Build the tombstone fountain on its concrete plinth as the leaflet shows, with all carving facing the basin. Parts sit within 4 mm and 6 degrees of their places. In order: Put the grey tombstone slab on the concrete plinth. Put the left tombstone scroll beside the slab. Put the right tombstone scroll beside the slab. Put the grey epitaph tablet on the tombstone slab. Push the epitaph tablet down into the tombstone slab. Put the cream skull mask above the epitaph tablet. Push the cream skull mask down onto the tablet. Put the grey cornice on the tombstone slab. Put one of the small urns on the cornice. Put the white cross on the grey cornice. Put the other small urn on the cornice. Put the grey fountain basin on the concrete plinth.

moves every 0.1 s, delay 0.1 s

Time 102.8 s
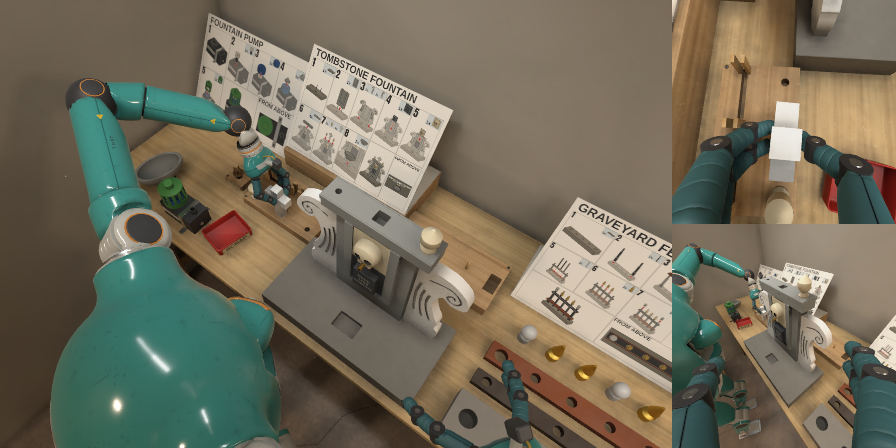C557 R540659286475547585596500528126t500425645i512574647m488574647e504653185 L460739430534590474439501421019t500519645i512483647m488482647e374656427

L502477500
L503469499
L508461497
L515457494
L521455492
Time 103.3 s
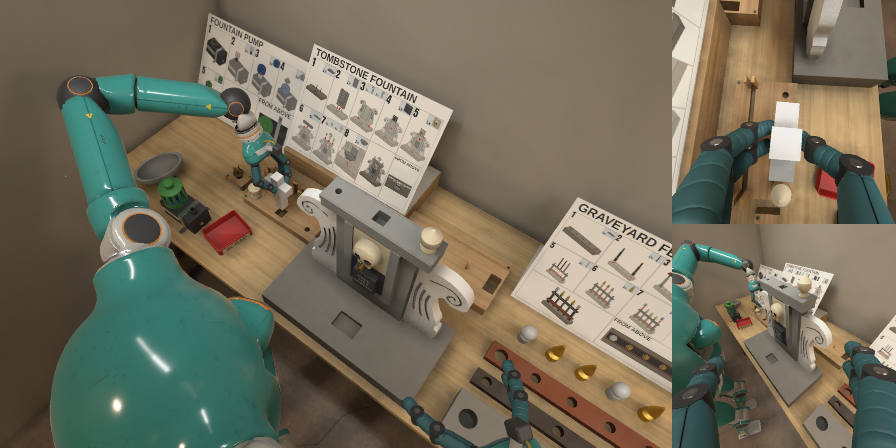C557 R540659286475547585596500528126t500425645i512574647m488574647e504653185 L462723429534591475439501421019t500519645i512483647m488482647e372653425

L524454491499501500500
L526454490
L528454489
L528455488e528499510
L529455487e531496509
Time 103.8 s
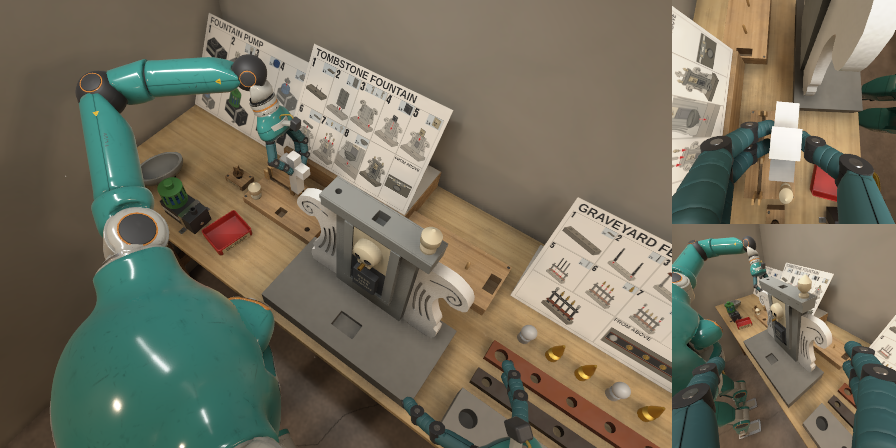C557 R540659286475547585596500528126t500425645i512574647m488574647e504653185 L475698424534590474438500421019t500519645i512483647m488482647e380653428

L529456487500501500500e535495508
L529456486e537493507
L529457485e539490504
L529456484
L528458483500501500500
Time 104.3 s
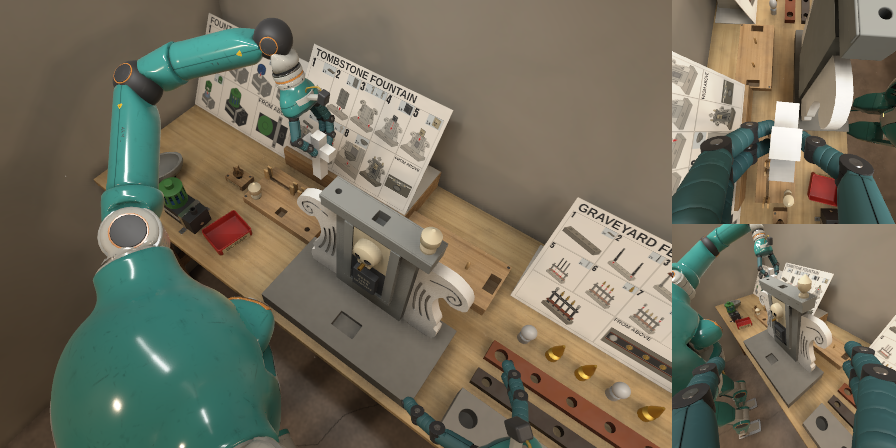C557 R540659286475547585596500528126t500425645i512574647m488574647e504653185 L490674416533590473437500422019t500519645i512483647m488482647e399649432

L528458481
L528458479
L527459477
L526461473
L525463470e534476481
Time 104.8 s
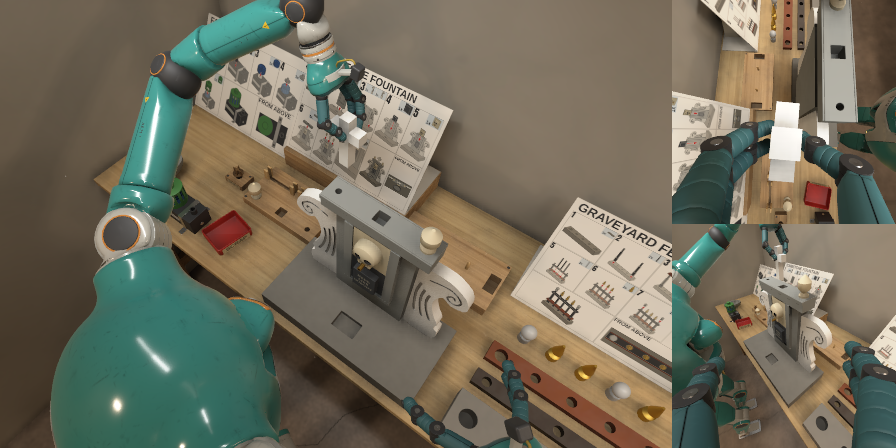C557 R540659286475547585596500528126t500425645i512574647m488574647e504653185 L504652404533590473437500423019t500519645i512483647m488482647e421641428

L523466466
L521469462
L519474457
L516481454
L511490452
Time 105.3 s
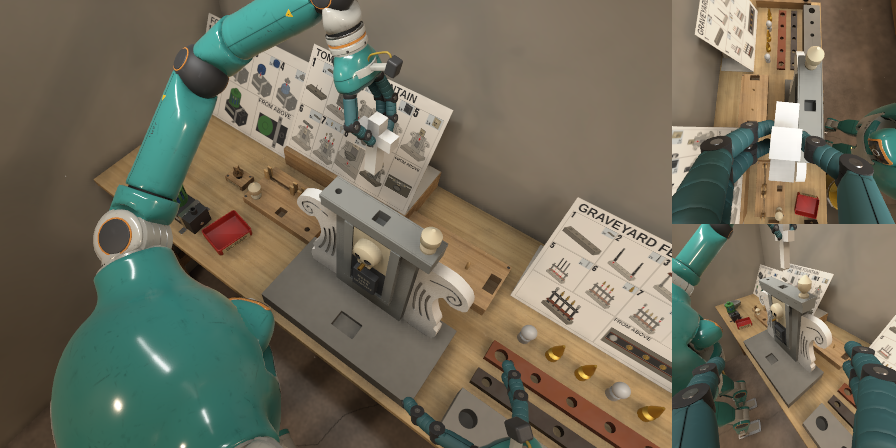C557 R540659286475547585596500528126t500425645i512574647m488574647e504653185 L515635384533590473436500423019t500519645i512483647m488482647e439630416

L507498454
L503508463
L501515473e502500499
L500517486
L500514496
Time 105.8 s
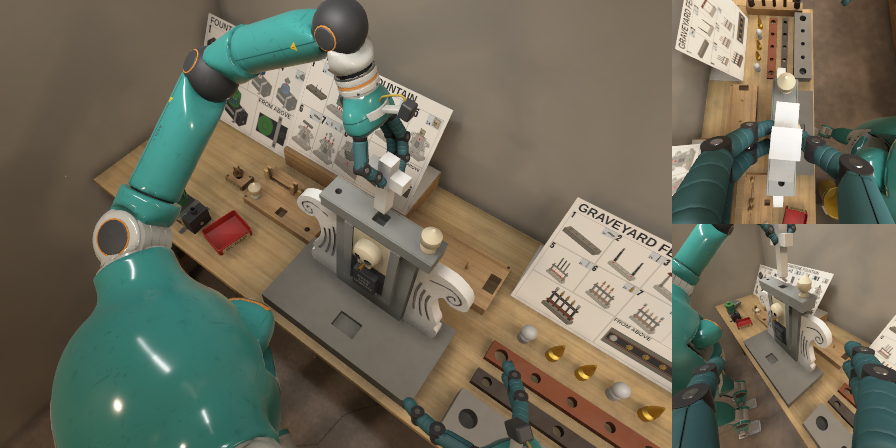C557 R540659286475547585596500528126t500425645i512574647m488574647e504653185 L518638364533590473437500423019t500519645i512483647m488482647e445626410

L500509501
L500503501
hold
hold
hold
L500501500500498500500
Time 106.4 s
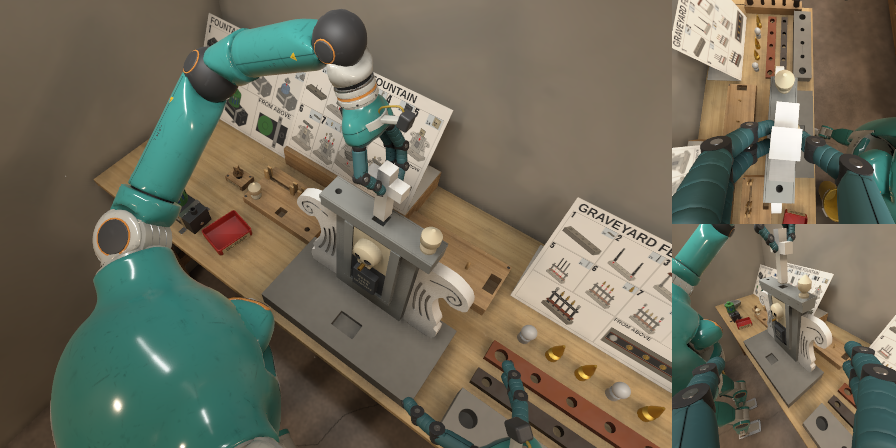C557 R540659286475547585596500528126t500425645i512574647m488574647e504653185 L518641363533590473437500423019t500519645i512483647m488482647e444628412

L500502500500497501500
L500503500501497501500
L500503500501497500500
L500504500
L500505500
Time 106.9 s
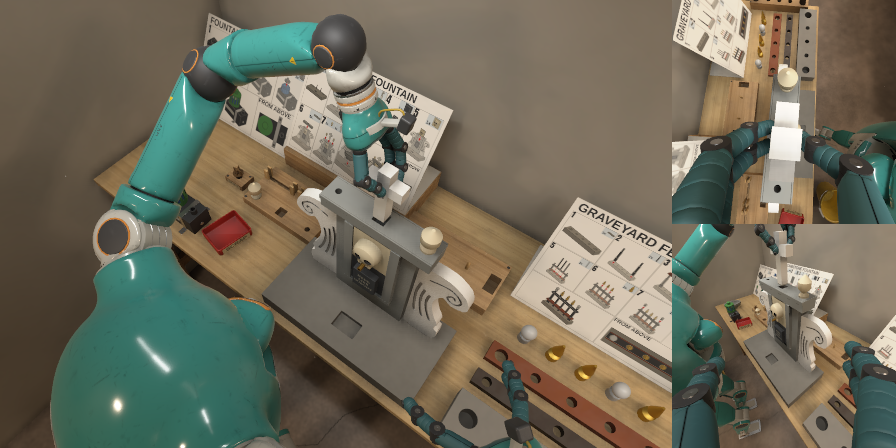C557 R540659286475547585596500528126t500425645i512574647m488574647e504653185 L518642364534591475441500420019t500519645i512483647m488482647e444628412

L500506500
L500506500
L500506500
L500505500
L500505500
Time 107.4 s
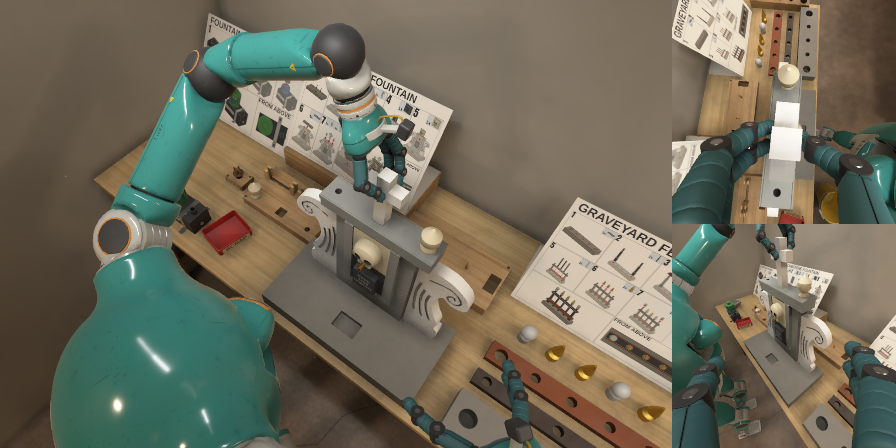C557 R540659286475547585596500528126t500425645i512574647m488574647e504653185 L518645364534591475441500420019t500519645i512483647m488482647e443629413

L500505500
L500506500
L500506500
L500506501
L500505501
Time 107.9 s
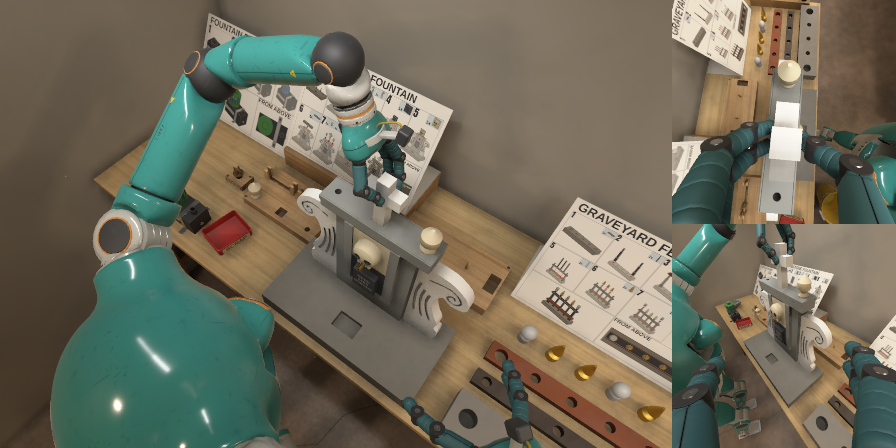C557 R540659286475547585596500528126t500425645i512574647m488574647e504653185 L518648364534591475441500420019t500519645i512483647m488482647e443630414

L500505500
L500505500
L500504500
hold
hold
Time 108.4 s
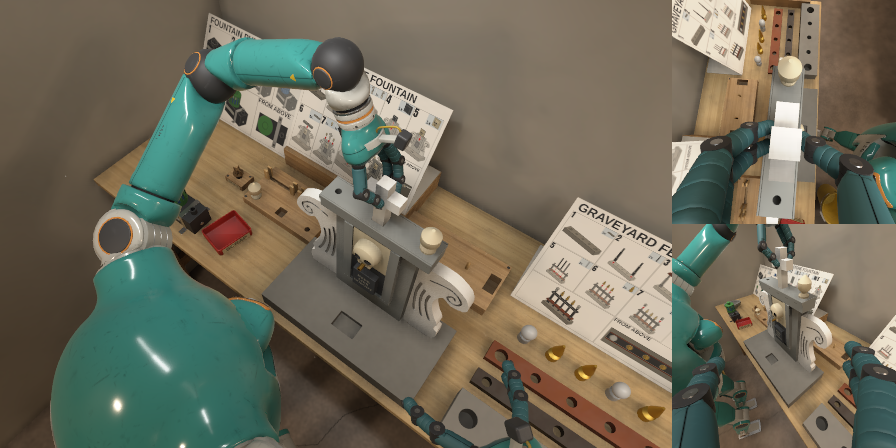C557 R540659286475547585596500528126t500425645i512574647m488574647e504653185 L518650364534591475441500420019t500519645i512483647m488482647e443632415

hold
L500501500t500493498i500505498m500505498
L500500500t500498499i500502499m500502499
Lt500501500i500499500m500499500
Lt500502500i500498500m500498500
Lt500503500i500497500m500497500
L500499500t500504500i500496500m500496500
